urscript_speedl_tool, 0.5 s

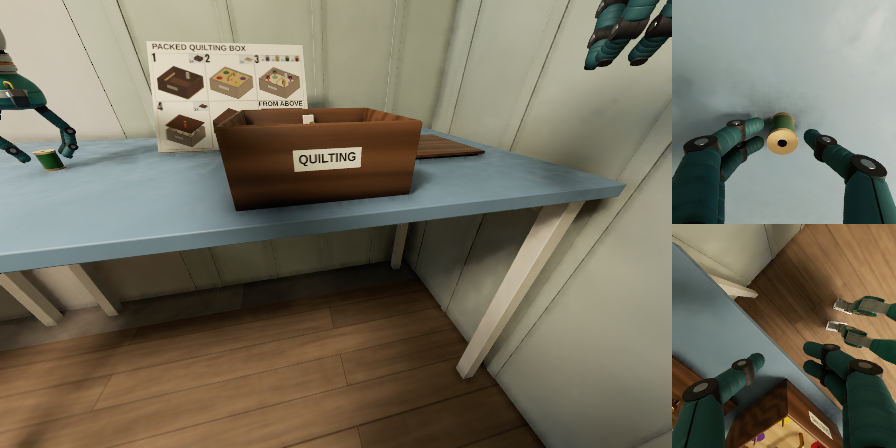R 280 -33 285, 0 100 -1, -44 -1 -90, 42, tips 0 -30 146, 12 29 147, -12 29 147. L -636 122 497, -13 99 7, -55 -1 -84, 43, tips 0 31 145, 12 -30 147, -12 -30 147. Base. Head 43 32. Camera 161, 0 52 85, 100 0 0

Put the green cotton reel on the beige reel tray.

speedl(in_tool([0.000, 0.000, 0.000, 0.00, 0.00, 0.00]), a=5) # right
rq_move(170) # right
set_thumb([0.000, 0.000, 0.000]) # right
set_index([0.000, 0.000, 0.000]) # right
set_middle([0.000, 0.000, 0.000]) # right
speedl(in_tool([-0.001, -0.001, 0.002, 0.00, 0.00, 0.00]), a=5) # left
rq_move(171) # left
set_thumb([0.000, -0.009, 0.001]) # left
set_index([0.000, 0.007, 0.000]) # left
set_middle([0.000, 0.007, 0.000]) # left
set_base([0.000, 0.000, 0.000])
set_head([0.00, 0.00])
